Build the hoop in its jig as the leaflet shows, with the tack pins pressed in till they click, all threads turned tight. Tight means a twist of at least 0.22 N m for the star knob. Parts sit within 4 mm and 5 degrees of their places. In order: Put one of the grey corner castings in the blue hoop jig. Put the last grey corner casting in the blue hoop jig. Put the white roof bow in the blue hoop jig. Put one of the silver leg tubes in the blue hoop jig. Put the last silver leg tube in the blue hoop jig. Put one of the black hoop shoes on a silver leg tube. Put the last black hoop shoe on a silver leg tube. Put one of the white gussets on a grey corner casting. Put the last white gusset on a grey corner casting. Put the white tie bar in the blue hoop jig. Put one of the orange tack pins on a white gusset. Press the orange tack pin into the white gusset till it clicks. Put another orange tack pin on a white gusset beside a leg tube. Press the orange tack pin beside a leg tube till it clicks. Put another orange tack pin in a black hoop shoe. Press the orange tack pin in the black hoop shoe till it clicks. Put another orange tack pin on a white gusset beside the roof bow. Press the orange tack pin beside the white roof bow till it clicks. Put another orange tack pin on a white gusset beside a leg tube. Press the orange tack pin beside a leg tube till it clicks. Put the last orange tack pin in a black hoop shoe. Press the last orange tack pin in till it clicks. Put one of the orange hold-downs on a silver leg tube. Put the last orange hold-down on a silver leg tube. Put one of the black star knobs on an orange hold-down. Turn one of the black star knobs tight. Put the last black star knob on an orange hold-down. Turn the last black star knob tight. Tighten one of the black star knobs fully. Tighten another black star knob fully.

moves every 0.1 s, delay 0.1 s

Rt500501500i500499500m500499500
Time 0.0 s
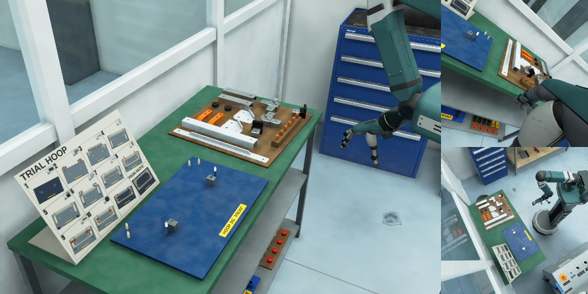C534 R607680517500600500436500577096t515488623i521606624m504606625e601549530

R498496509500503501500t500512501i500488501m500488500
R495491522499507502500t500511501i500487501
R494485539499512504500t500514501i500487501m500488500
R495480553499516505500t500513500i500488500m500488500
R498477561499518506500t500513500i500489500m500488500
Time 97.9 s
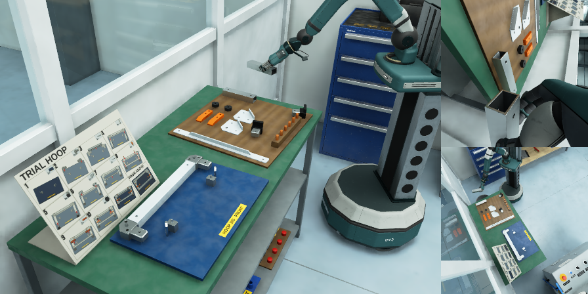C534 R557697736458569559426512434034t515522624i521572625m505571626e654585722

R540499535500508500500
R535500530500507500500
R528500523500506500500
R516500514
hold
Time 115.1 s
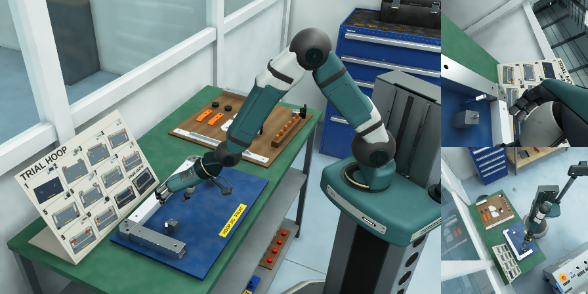C534 R464703489470593524407477472049t515515624i521579625m504579625e552584488

R499501534481522502500
R498501535482522502500
R498501535482522502500
R499501535481522503500
R499501535482522503500
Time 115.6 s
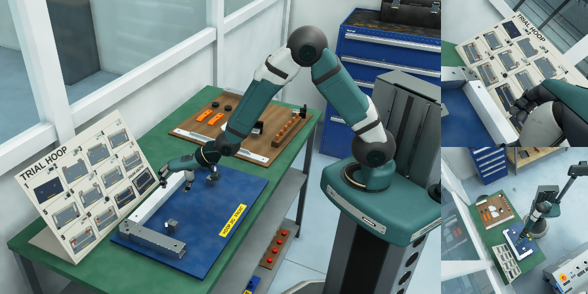C534 R463703505473596502406474519049t515515624i521579625m504579625e551586496

R498501536482522504500
R497502537482522505500
R497502538482522505500
R498502538482522505500
R498502539482522506500
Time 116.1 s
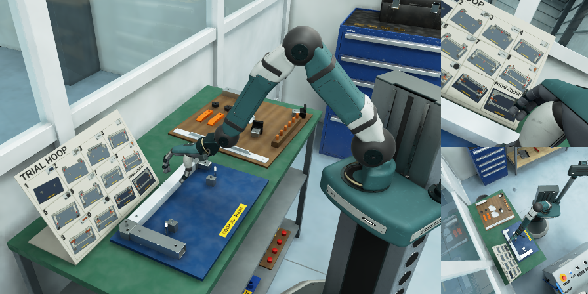C534 R461704523463591482424482562049t515515624i521579625m504579625e549589504

R497502540482522507500
R496502541482522507500
R496502541482522507500
R496502542483522508500
R498503540485520508500
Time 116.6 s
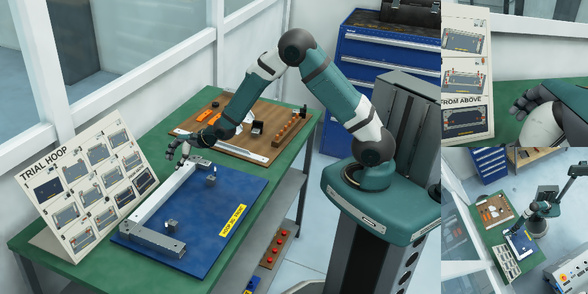C534 R458704540446580473453499588049t515515624i521579625m504579625e548592510

R499502534487517506500
R500501523491511504500
R501500512496505502500
hold
hold
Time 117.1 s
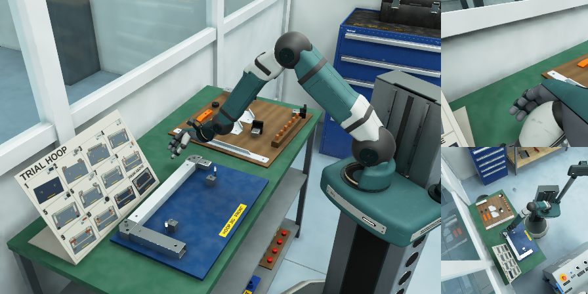C534 R456705554432569473476514596049t515515624i521579625m504579625e547596516

hold
R500500500
hold
R500500499
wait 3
B499500497
B496500487
